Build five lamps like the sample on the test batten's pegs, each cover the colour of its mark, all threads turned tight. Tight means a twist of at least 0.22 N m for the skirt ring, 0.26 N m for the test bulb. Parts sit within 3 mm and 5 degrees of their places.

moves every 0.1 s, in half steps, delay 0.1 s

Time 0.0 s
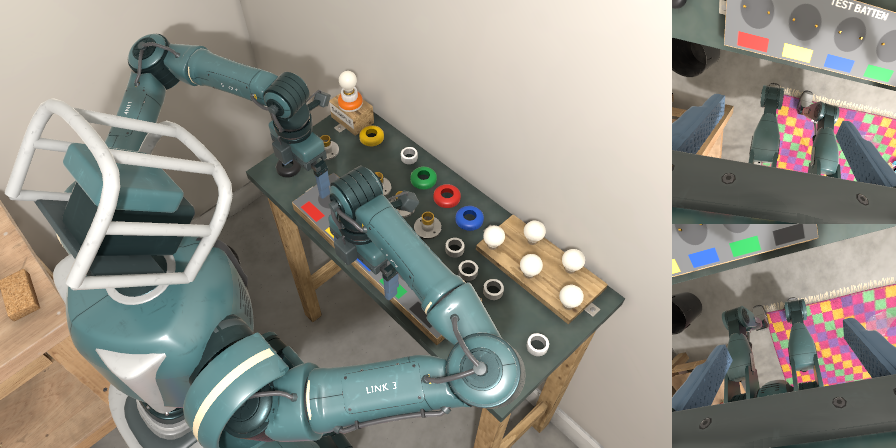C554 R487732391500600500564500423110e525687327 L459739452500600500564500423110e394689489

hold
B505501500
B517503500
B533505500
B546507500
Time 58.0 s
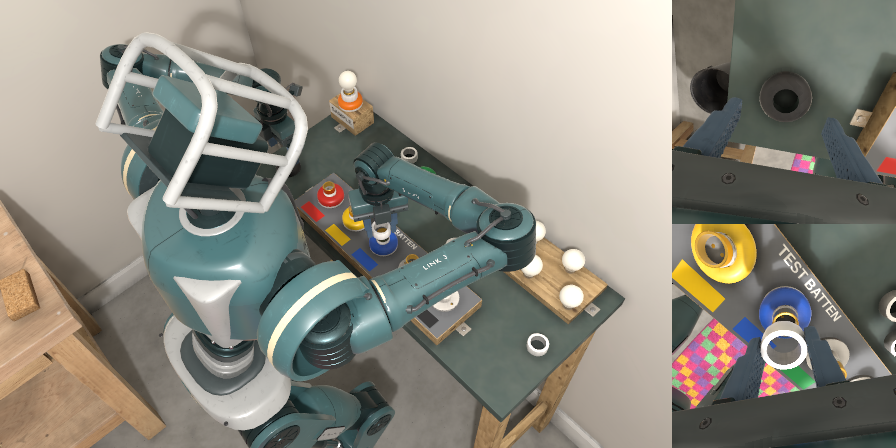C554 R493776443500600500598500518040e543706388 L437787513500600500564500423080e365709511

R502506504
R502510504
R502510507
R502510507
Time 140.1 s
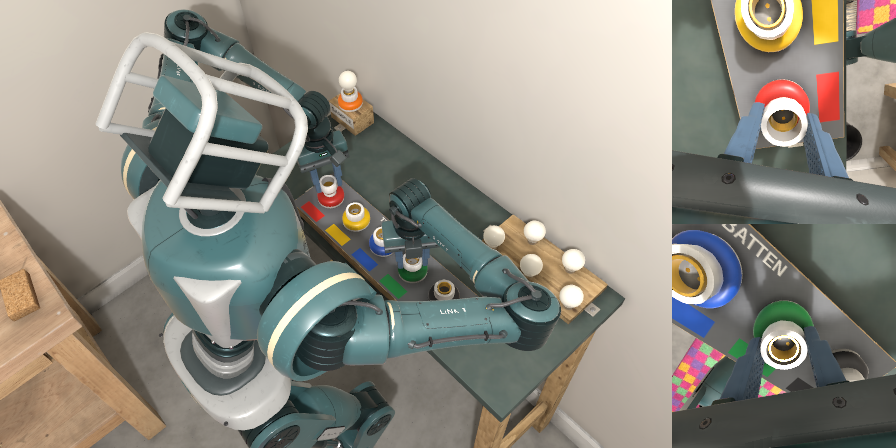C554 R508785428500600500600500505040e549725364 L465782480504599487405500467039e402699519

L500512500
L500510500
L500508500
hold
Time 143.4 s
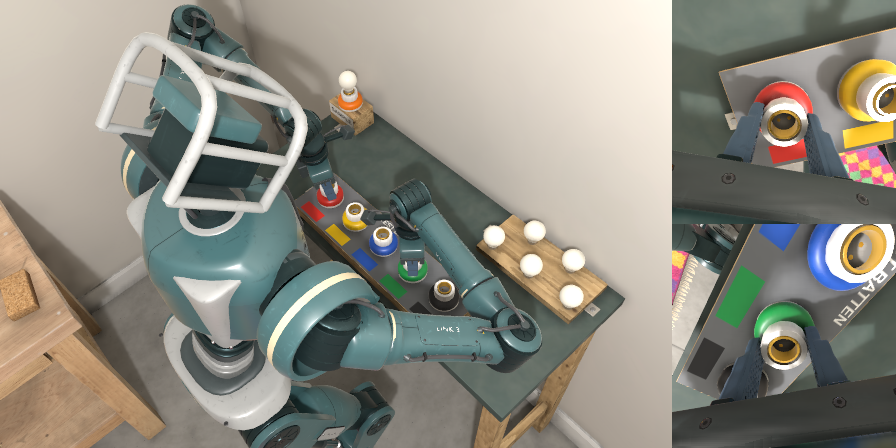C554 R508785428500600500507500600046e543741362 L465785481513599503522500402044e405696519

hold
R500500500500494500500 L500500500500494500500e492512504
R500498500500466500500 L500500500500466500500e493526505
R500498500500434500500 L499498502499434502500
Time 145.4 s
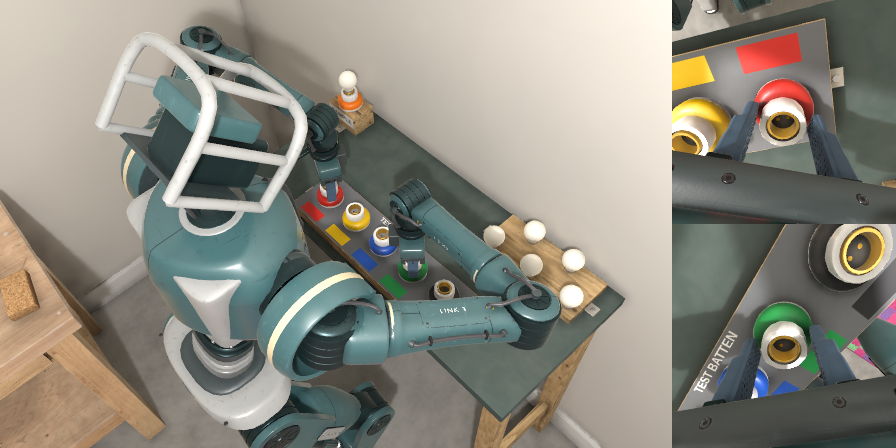C554 R509785428500600500507500400050e549724364 L465785481496600499465500594050e406709520

R500500500499378502500 L500500500503380497500e493506499
R500500500498380499500e505478504 L500500500504380498500
R500498500498380499500 L500500500503380500500
R500500500500388500484 L500500500503386500484
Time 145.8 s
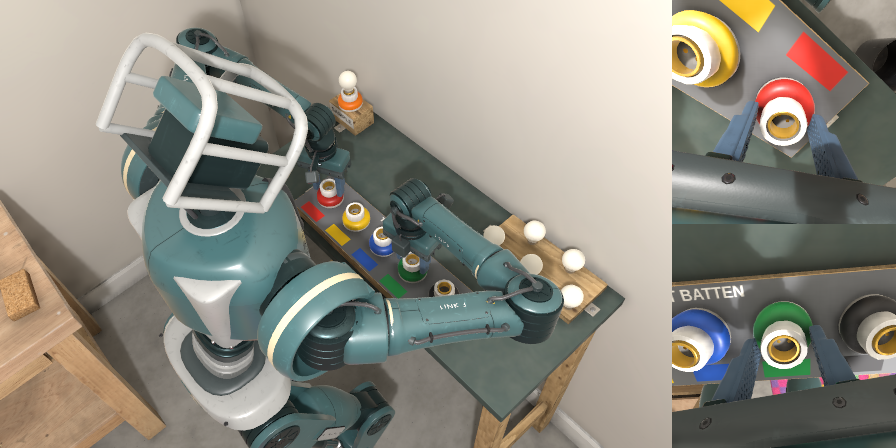C554 R508785428500600500582500442050e550720365 L465785480500600499406500533050e404710520

R500500500500428500500 L500500500501428498500
R500500500 L500500500500472500500
hold
L500500500
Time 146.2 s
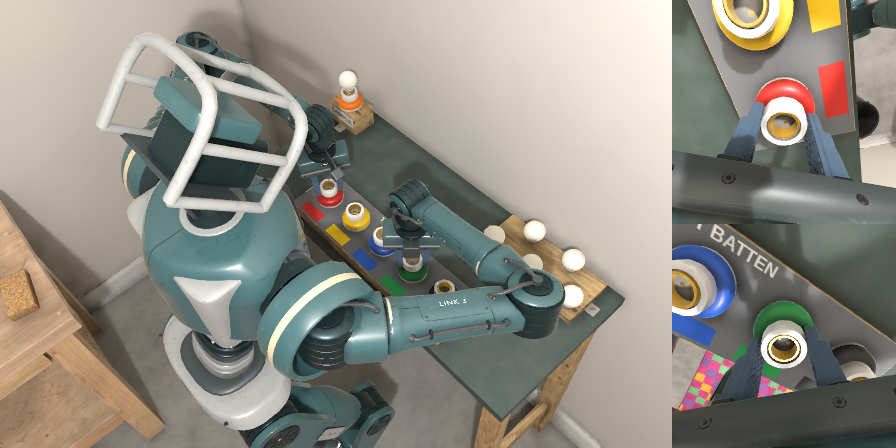C554 R508785428500600501600500492040e550717365 L465785481500600500402500479040e403712520

L500500500500502500492
R500500500500500500490
hold
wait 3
R500500500500542500500 L500500500500542500500
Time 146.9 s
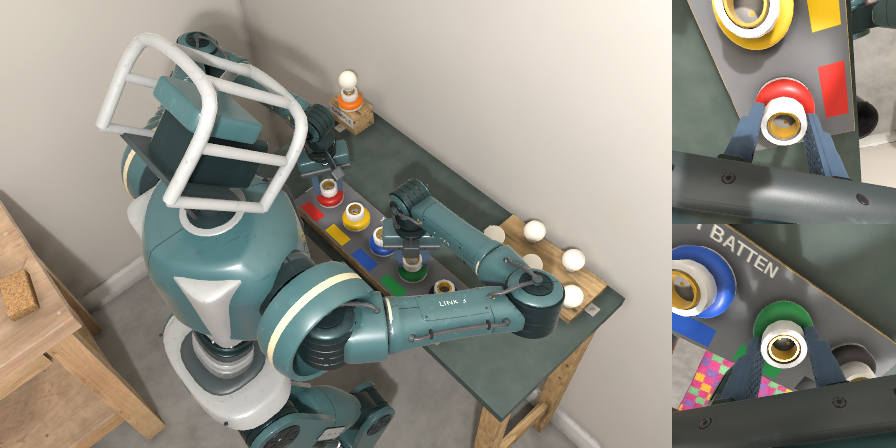C554 R508785428500600500600500492040e550718365 L465785481500600500402500480039e403712520

R500500500500586500500 L500500500500584500500e506488499
R500500500500610500500 L500500500502608501500
R500500500502616501500 L500500500502616501500
R500500500502620501500 L500500500500620500500
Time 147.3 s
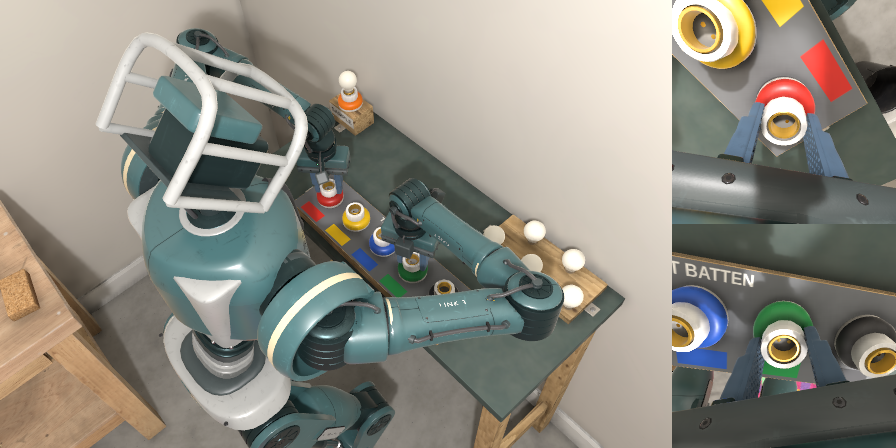C554 R508785428500600500583500445040e550720365 L465785481500600500404500529039e404710520

R500500500500620500500 L500500500500622500500e502486501
R500500500501620498500 L500500500500622500500
R500500500501620498500 L500500500500620500500
R500500500503622500500e498514496 L500500500500620500500
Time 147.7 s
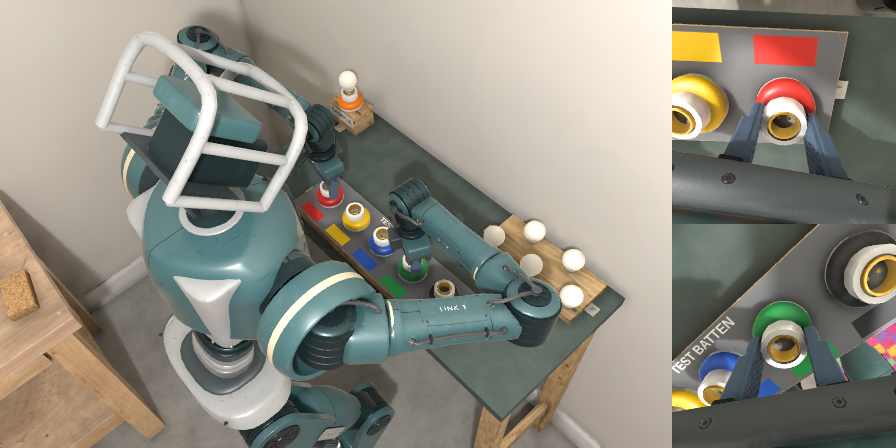C554 R508785428500600500511500401040e549723364 L465785480500600500462500592039e405708520

R502500501502622501500e498506499 L500500500501622498500e503488500
R502500501502620501500 L500500500501622498500
R500500500501620498500 L500500500500620500500
R500500500501622498500 L500500500502620501500e506488499
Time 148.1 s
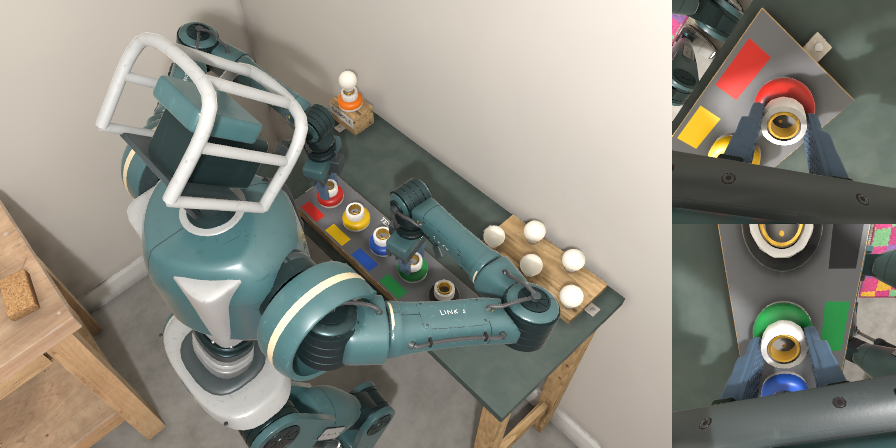C554 R508785428499600500423500436040e548727363 L465785481500600500556500583039e405706520

R500500500501622498500 L500500500502622501500
R500500500501620498500 L500500500500622500500
R500500500501620498500 L500500500500622500500e504492498
R500500500500620500500 L500500500500620500500
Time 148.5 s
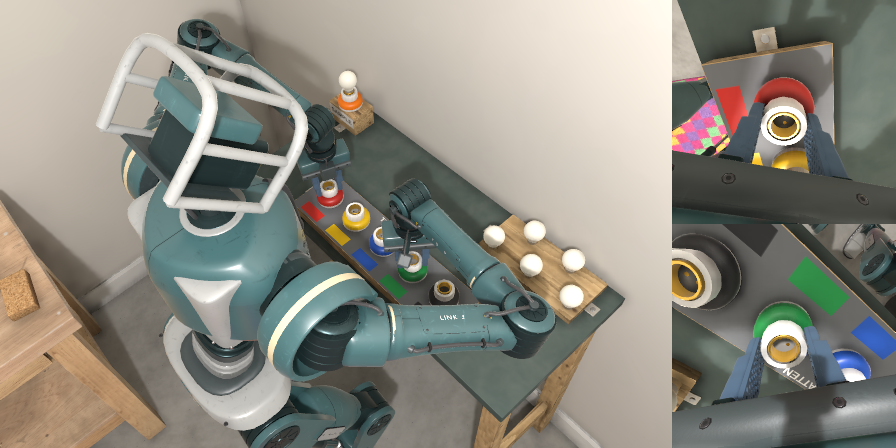C554 R508785428500600500400500509040e547731363 L465785481500600500598500520039e406705520

R501500498502620501500 L500500500502620501500
R501500498501622498500 L500500500500622500500e507486498
R500502500501622498500 L500500500500622500500
R500502500500620500500 L500500500500620500500
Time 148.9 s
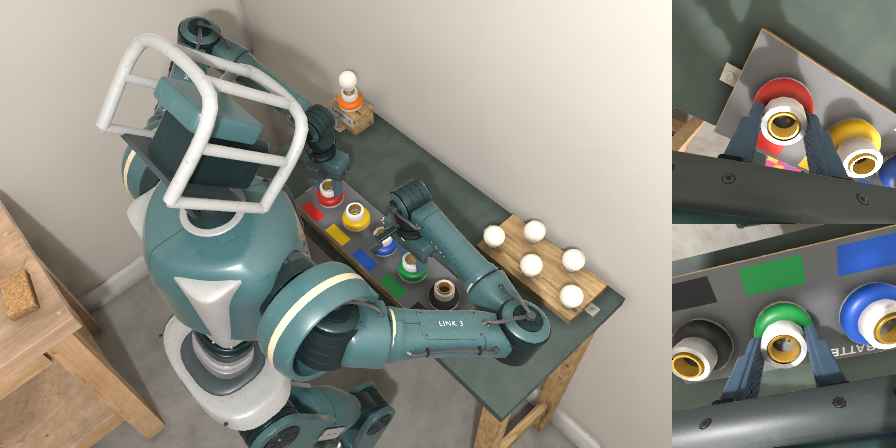C554 R508785428500600501453500588040e545737362 L465785481500600500570500429039e407702519

R501500498500614500500 L500500500502614501500
R501500498500576500500 L500500500502576501500
R501500498500536500510 L500500500500536500511
hold
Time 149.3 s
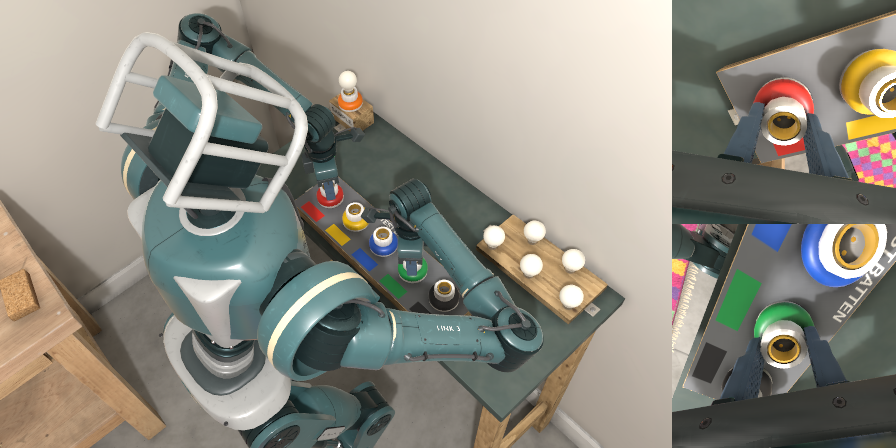C554 R508785428500600501515499599040e544741361 L465785481500600500513500401039e408701519

L500500500500502500500
hold
R499500502500494500500 L500500500500494500500
R499500502500468500500 L498500499500468500500
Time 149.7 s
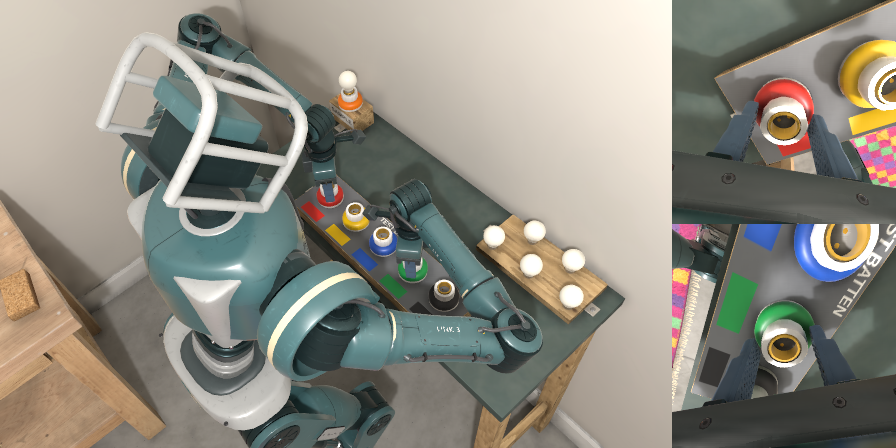C554 R509785428500600500520500598050e544741361 L465785481500600500508500400050e407701519

R500500500500436500500 L500500500500434500500e500500500
R500500500498406499500 L500500500500406500500
R500500500498388499500 L500498500500390500500
R500500500499380502500 L500500500498382499500e497504500
